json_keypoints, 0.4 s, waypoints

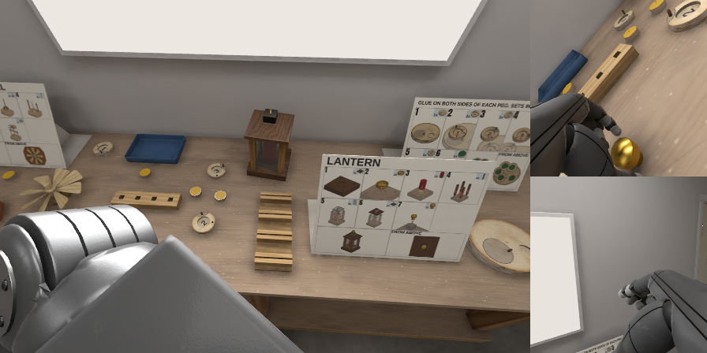R 508 -215 745, 37 69 -62, 92 -19 33, 81, tips 13 -10 103, 18 89 104, 3 89 105, -11 90 102, -24 88 86. L 84 572 27, 0 0 -100, -92 -38 0, 30, tips 13 -10 104, 13 -69 105, 5 -36 63, -8 -33 55, -18 -33 50. Base. Head 39 51. Camera 111 48 706, 49 39 -78, 62 -78 0
{"right": {"points": [464.2, -298.5, 819.7, 461.8, -205.5, 728.7, 554.7, -224.9, 762.1], "thumb": [12.6, -10.3, 103.3], "index": [17.7, 89.0, 104.3], "middle": [3.3, 89.5, 105.3], "ring": [-10.5, 89.9, 102.2], "little": [-23.6, 87.9, 85.8]}, "left": {"points": [84.0, 572.7, 147.4, 60.6, 562.8, 27.5, 106.8, 581.9, 27.3], "thumb": [12.7, -10.0, 104.5], "index": [12.5, -69.0, 105.5], "middle": [4.7, -36.3, 62.7], "ring": [-8.0, -33.4, 55.1], "little": [-17.7, -32.5, 50.2]}, "base": [0.0, 0.0, 0.000], "head": [0.675, 0.886]}

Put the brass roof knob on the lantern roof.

{"right": {"points": [464.2, -298.4, 819.8, 461.8, -205.6, 728.6, 554.7, -224.9, 762.1]}, "left": {"points": [84.2, 572.6, 147.5, 64.3, 564.5, 27.6, 103.1, 580.6, 27.5], "thumb": [12.7, -15.0, 104.5], "index": [12.6, -64.0, 105.5], "middle": [4.7, -36.0, 63.0], "little": [-17.5, -32.5, 50.3]}, "base": [0.0, -0.2, 0.000], "head": [0.676, 0.886]}
